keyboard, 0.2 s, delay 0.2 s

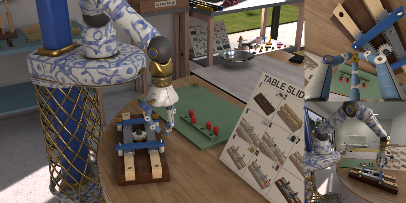R 12 557 988, 1 100 1, -42 0 91, 18, tips 0 -17 146, 15 8 146, -15 8 145. Base. Camera 1426, -2 42 91, 100 4 0

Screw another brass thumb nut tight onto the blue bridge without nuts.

> x15
